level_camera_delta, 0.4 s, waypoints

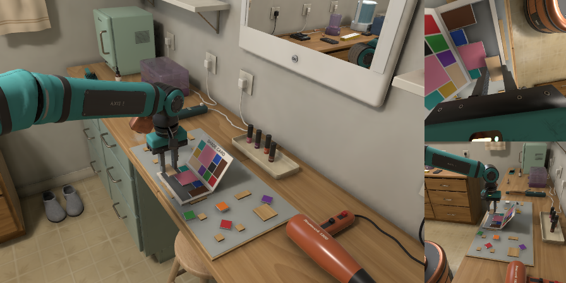R -117 606 815, 0 100 -1, -85 0 -53, 28. Base. Camera 663, 2 53 85, 100 -3 0

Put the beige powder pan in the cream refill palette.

R498518500500500500496 B500500500
